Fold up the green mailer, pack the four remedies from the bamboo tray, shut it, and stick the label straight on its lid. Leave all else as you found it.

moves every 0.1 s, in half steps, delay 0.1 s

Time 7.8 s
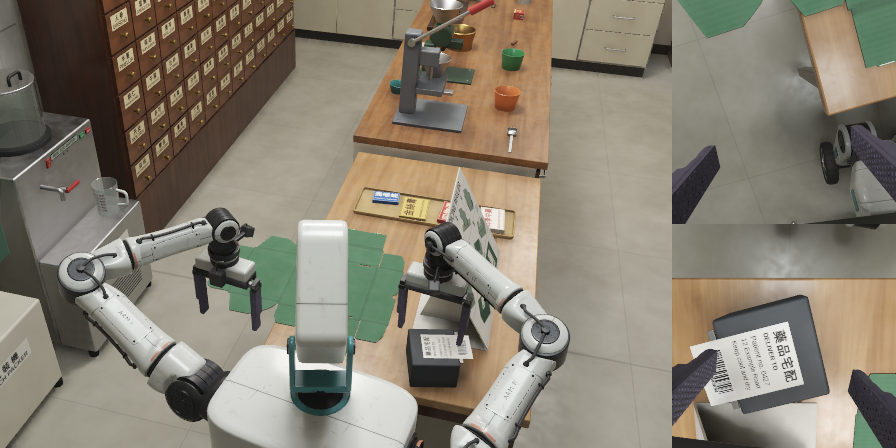C535 R562779543500600500408500540128e601723480 L446780555500600500592500460128e384716513

hold
R500496500 L500496500
R500484500e500484500 L500486500e500484500
R500470500e500468500 L500470500e500468500
R500458500e500460500 L500458500e500460500
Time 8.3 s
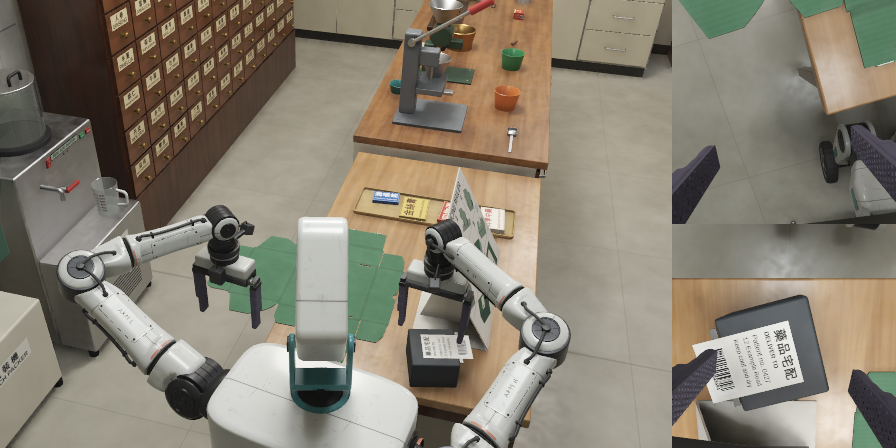C535 R562776543500600500409500540128e601722480 L446778555500600500592500460128e384714512

R500450500e498456501 L500450500e502456499
R500452500e498456501 L500450500e502456499
R499458498e500458500 L500458500e500458500
R500460500e500458500 L500460500e500458500
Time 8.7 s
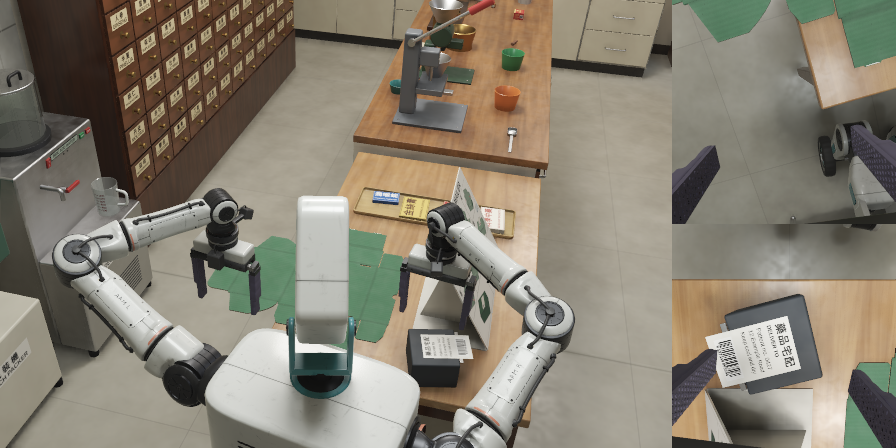C535 R562765543500600500408500540128e600710480 L446766555500600500592500460128e384702512

R500460500e500460500 L500460500e500460500
R500462500e500462500 L500462500e500462500
R500462500e500462500 L500464500e500462500
R500462500e500462500 L500462500e500462500
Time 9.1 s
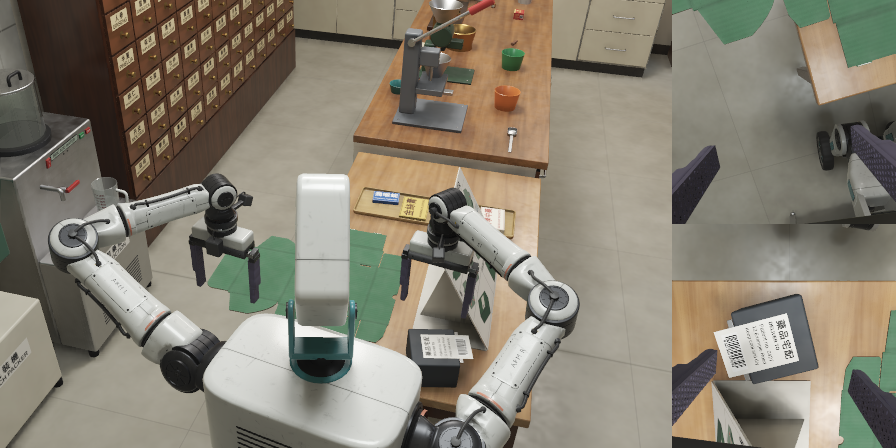C535 R562756543500600500409500540128e600701480 L446757555500600500592500460128e384693512

R500462500e500462500 L500462500e500462500
R500466500e500464500 L500466500e498464501
R500478500e503470500 L500478500e498470501
L500492500e498484501
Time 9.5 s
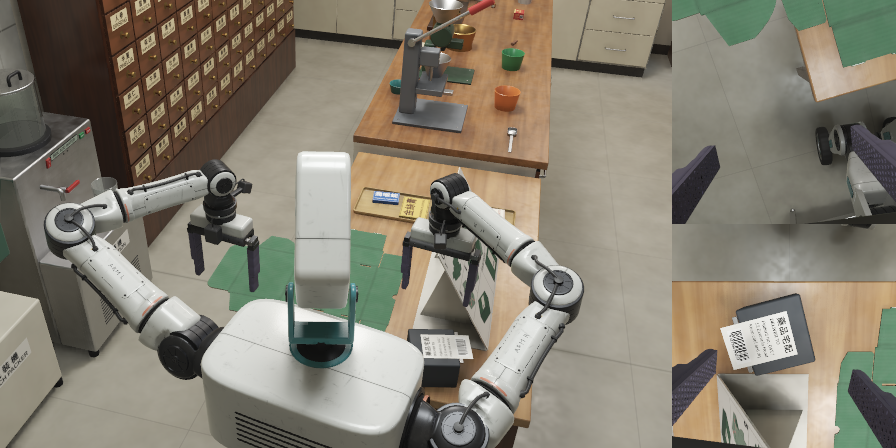C535 R562749543500600500408500540128e601693480 L446750555500600500592500460128e384686513

hold
hold
hold
hold
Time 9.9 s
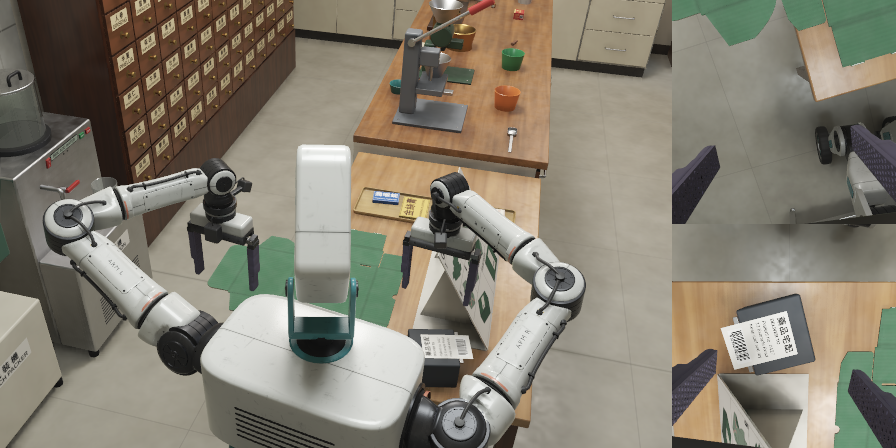C535 R562749543500600500409500540128e601693480 L446750555500600500592500460128e384685513

R505484551522526513500
R512466601543552528500
R525452613549560533500
R534438614552560537500
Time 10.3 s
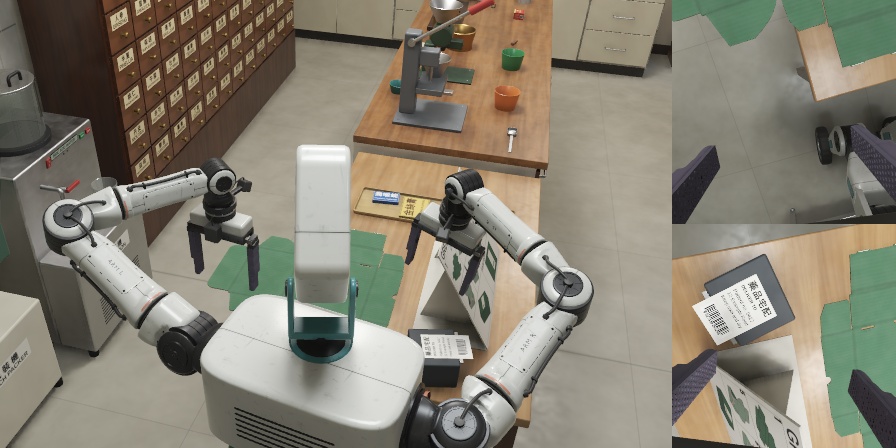C535 R565743560488596527427473563128e605694476 L446750555500600500592500460128e384685513

R542424608550556541500
R553410603549554543500
R567392595553552545500
R577376585555550549500e533510461
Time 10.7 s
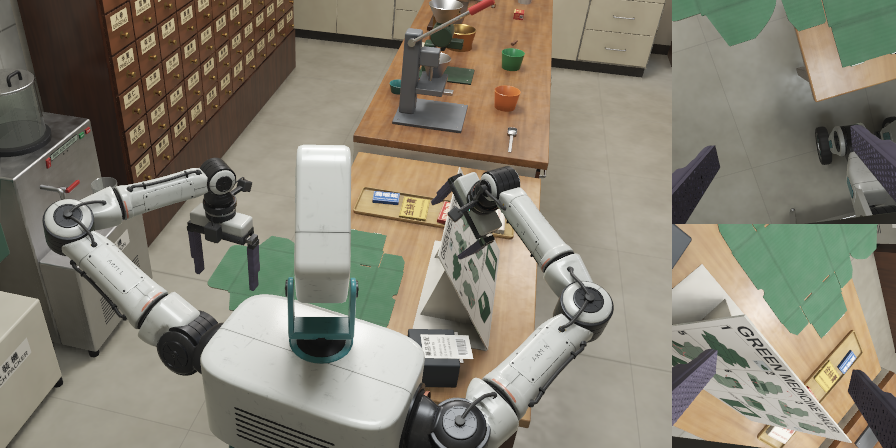C535 R576723583480572566471431566128e612698470 L446750555500600500592500460128e384685513

R586368566555546551500e532510459
R590364548553540553500e528514464
R598356530555534551500e527516463
R607344514559530554500
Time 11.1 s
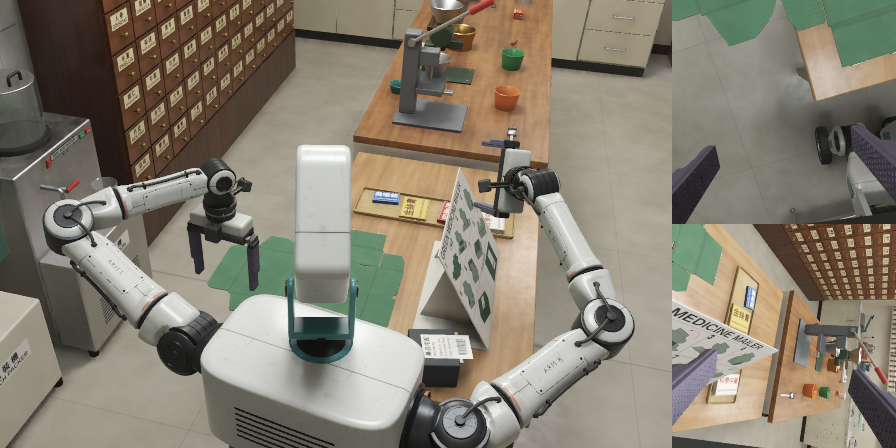C535 R596693594484532593520408535128e618700462 L446750555500600500592500460128e384685513

R612338490560524555500
R607348474558518549500
R568406478537512530500
R523468491
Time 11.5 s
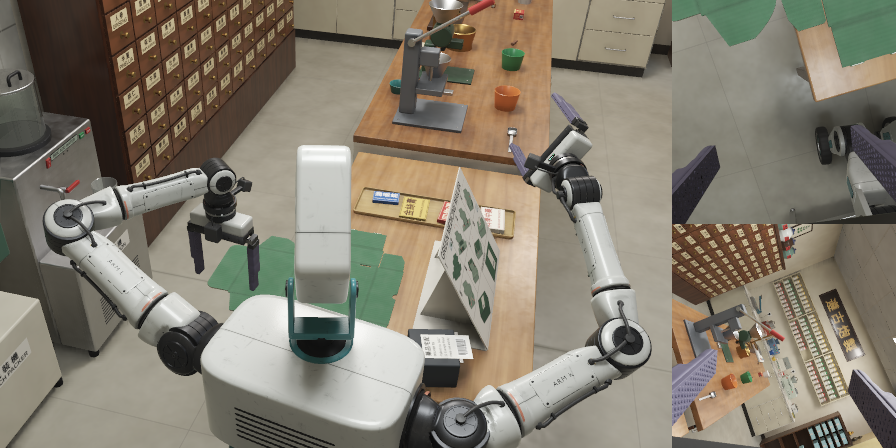C535 R616664590494491599553416496128e622703456 L446750555500600500592500460128e384685513

hold
R501500502502500499500
hold
R500502500
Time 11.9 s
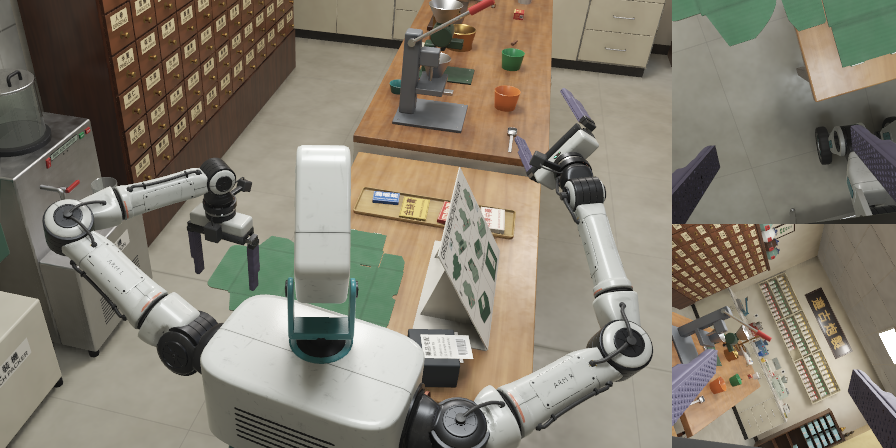C535 R617663590494490599553416494128e622704456 L446750555500600500592500460128e384685513

R498486497506500501500
R492416479537496503500
R486342453570492504500
R488320419584492503500
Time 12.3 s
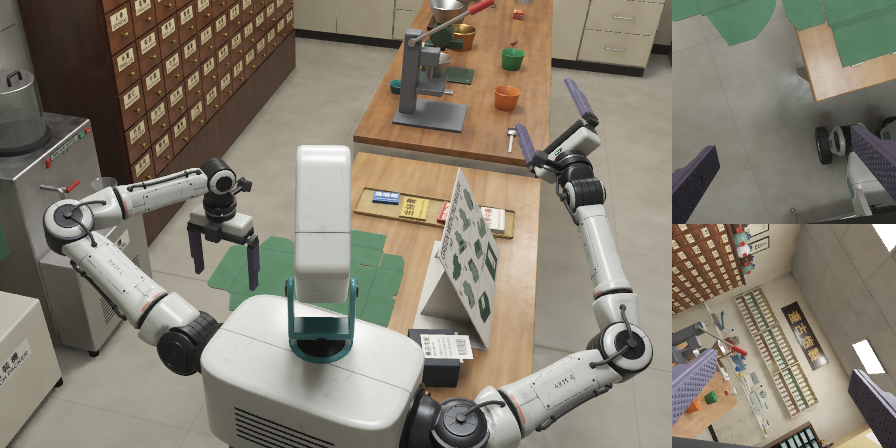C535 R615651587492471595555419479128e622705456 L446750555500600500592500460128e384685513

R493332396585492507500
R508364395573484528500
R529404417557476550500
R549446455536474560500e481530539
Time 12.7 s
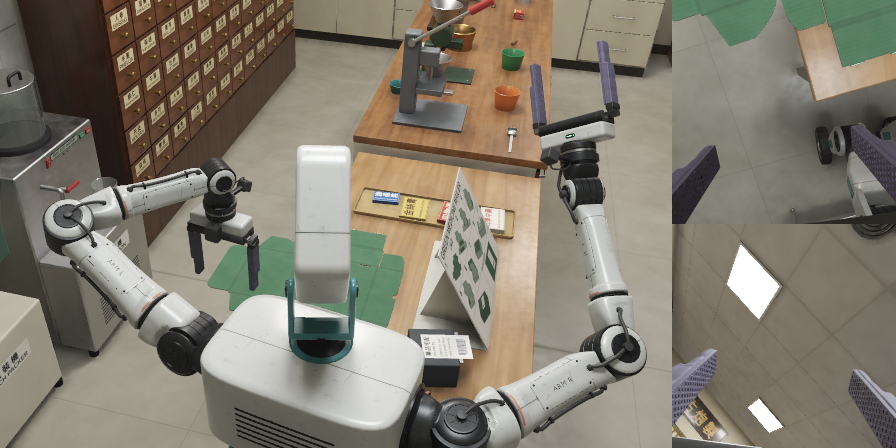C535 R617616564497420560573458446128e621710461 L446750555500600500592500460128e384685513

R563482488518472566500e482520533
R575512512510468575500e480518534
R584534527505466585500e479512533
R579558544501466589500
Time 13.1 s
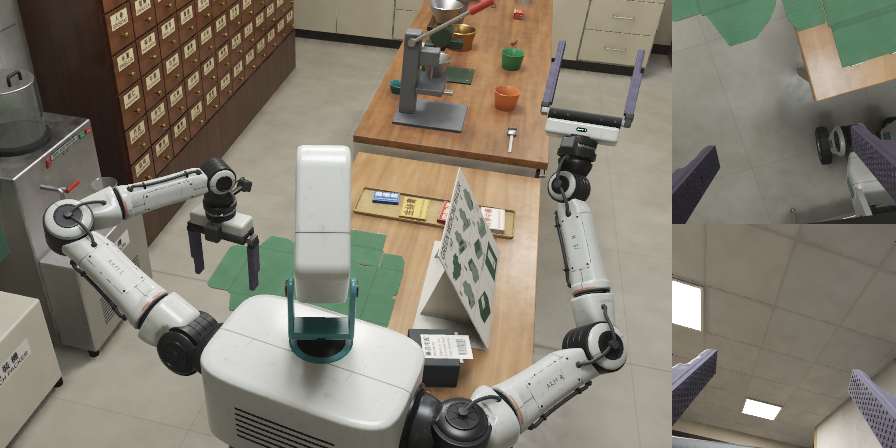C535 R633617566530422555593511465128e616714468 L446750555500600500592500460128e384685513

R563576553498466586500
R543584555494472576500
R523582552493478565500
R505594554491478566500
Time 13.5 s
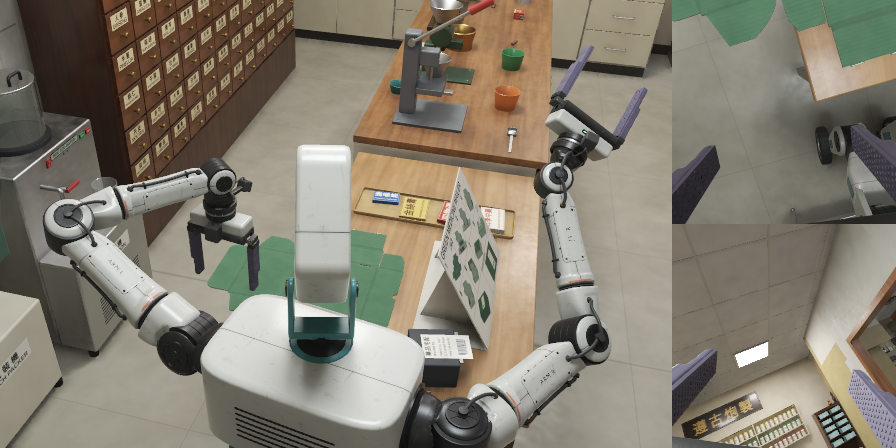C535 R643634577555450567577562483128e612715474 L446750555500600500592500460128e384685513

R490618561487474577500
R464632563483472582500
R440640561480474581500
R407650553474476583500
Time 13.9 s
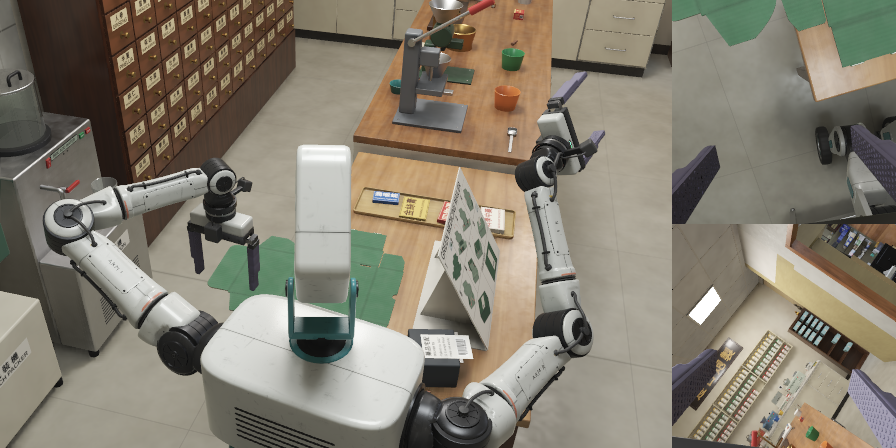C535 R636663591557494582531594485128e606717481 L446750555500600500592500460128e384685513

R371660544468476588500
R354646527466478582500
R357622508465482570500
R346608486462484563500
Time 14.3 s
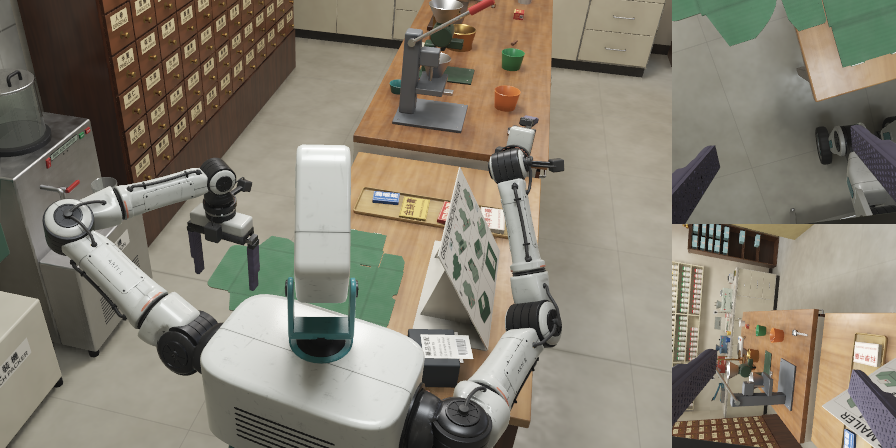C535 R606694597531544584476589462128e595719489 L446750555500600500592500460128e384685513

R327604470456484562500
R371570473466488545500
R448528486
hold
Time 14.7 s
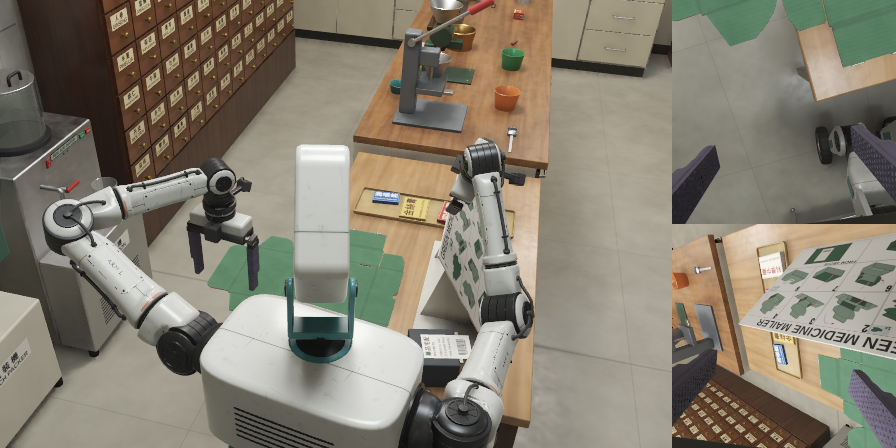C535 R580709592507568573455568442128e586720494 L446750555500600500592500460128e384685513

R503500500
hold
hold
R426530470479494518500
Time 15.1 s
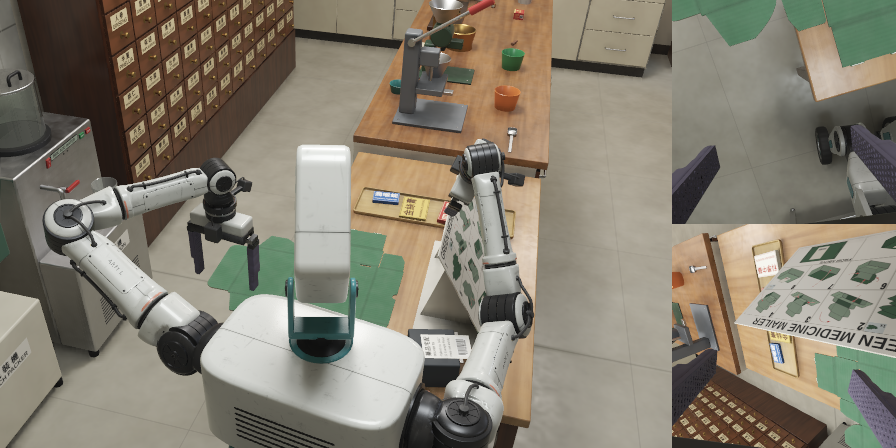C535 R580709592507568573455567442128e586720494 L446750555500600500592500460128e384685513

R351560435456490537500
R322564412446490537500e451486521
R323558394441488528500e473468510 Le498504501
R342550375439488515500e482452506
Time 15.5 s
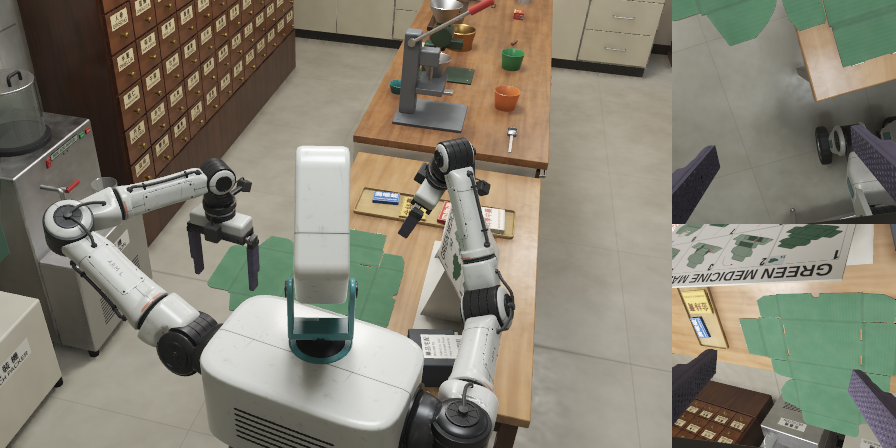C535 R544722574482589543448528420128e577717498 L446750555500600500592500460128e384686513

R359544365437486502462e478436504
R387540369443484483500e470416500
R417534377450482465500e455400493
R453522413467488472500e461428494
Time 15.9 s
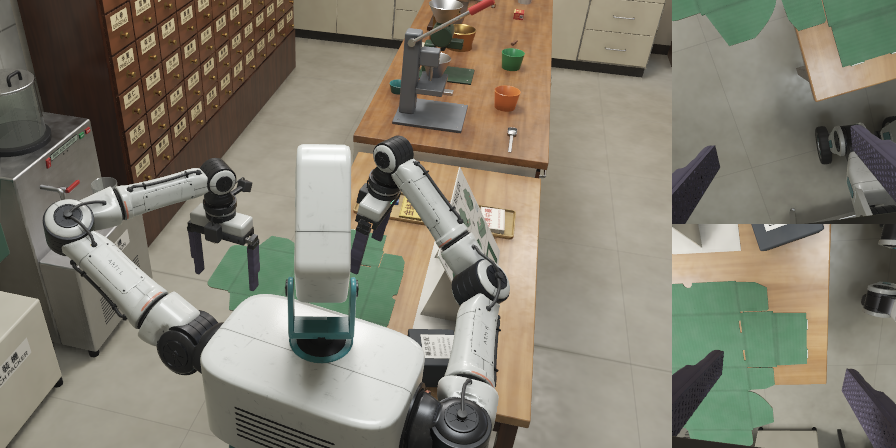C535 R521731549489599506457500410105e573706498 L446750555500600500592500460128e384686513

R486508463486496488500e482470496
hold
hold
R497500500
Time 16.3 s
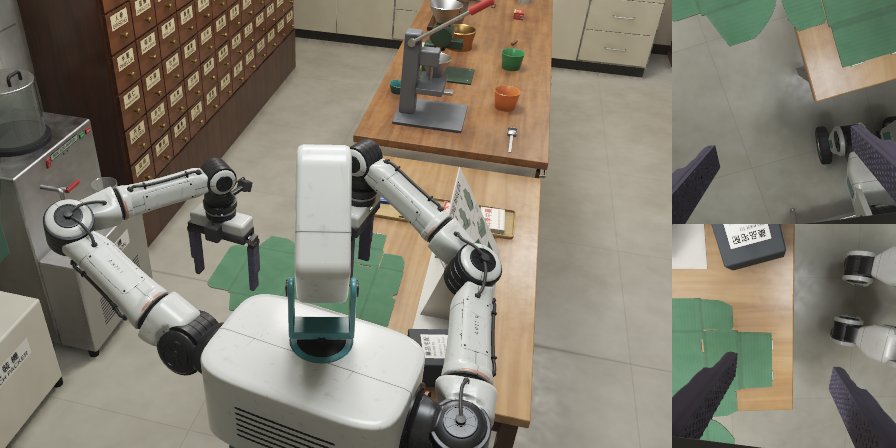C535 R517732541498600495460495409090e568696497 L446750555500600500592500460128e384686513

hold
hold
L525464477
L550430453
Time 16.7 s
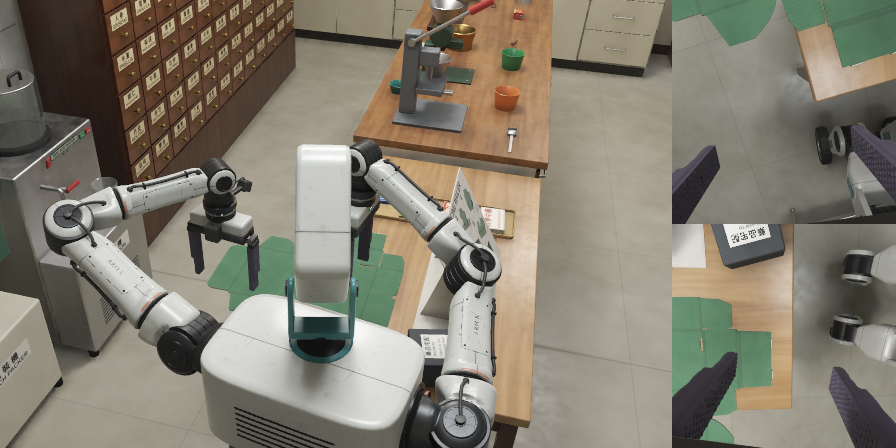C535 R517732541498600495460495409090e567696497 L447749555500600500592500460128e384686513

L561418445
L561420445
L560420446
R500500500 L560418446
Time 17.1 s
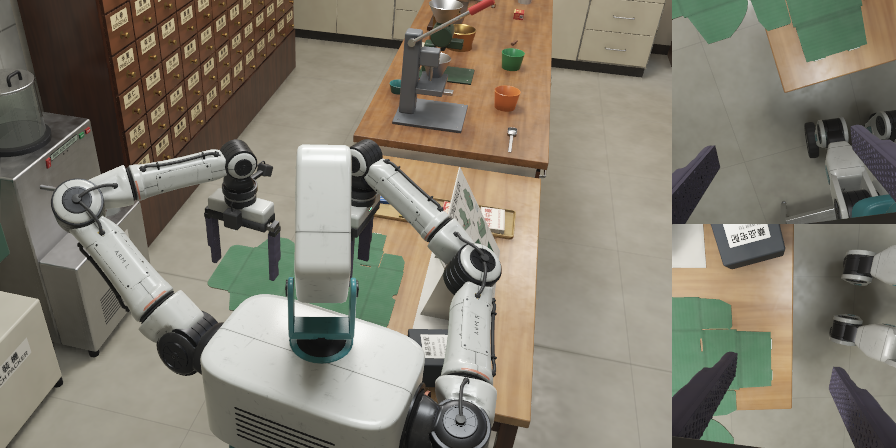C535 R517733541498600495460495409090e567696497 L460731543499600501592501460128e392672510

L560418446
L560420446e545460494
L560420446e545476511
L555428450e548476507
